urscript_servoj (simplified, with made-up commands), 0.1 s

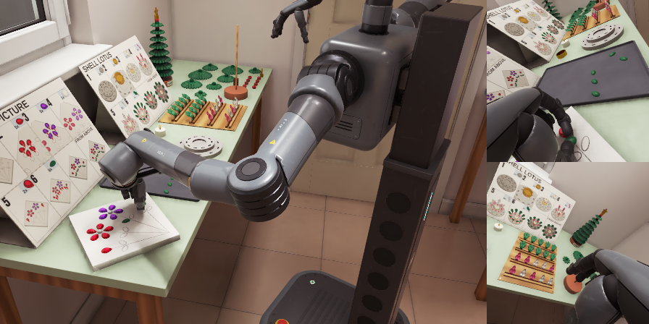R joints 69 131 -55 130 -71 56 -156, 418 -299 1096, 0 1 -100, 100 0 0, 96, tips 17 -13 122, 29 106 123, 6 107 125, -18 107 121. L joints -15 72 2 109 96 -53 -31, 455 401 793, -7 -13 -99, -80 60 -2, 0, tips 17 -34 108, 25 -55 109, 6 -44 70, -13 -41 63. Torso joints 602. Camera -251 1021 1455, 46 -73 -50, -83 -55 3
right: servoj([1.1999, 2.2910, -0.9627, 2.2626, -1.2460, 0.9767, -2.7142])
right: rq_move(0)
right: set_thumb([0.017, -0.013, 0.122])
right: set_index([0.029, 0.106, 0.123])
right: set_middle([0.006, 0.107, 0.125])
right: set_ring([-0.018, 0.107, 0.121])
left: servoj([-0.2639, 1.2487, 0.0356, 1.9091, 1.6668, -0.9259, -0.5452])
left: rq_move(255)
left: set_thumb([0.017, -0.034, 0.108])
left: set_index([0.025, -0.055, 0.109])
left: set_middle([0.006, -0.044, 0.070])
left: set_ring([-0.013, -0.041, 0.063])
set_torso([0.602])

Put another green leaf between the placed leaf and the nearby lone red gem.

left: servoj([-0.2867, 1.2517, 0.0615, 1.8975, 1.6907, -0.9450, -0.5766])
left: set_thumb([0.017, -0.036, 0.107])
left: set_index([0.025, -0.054, 0.109])
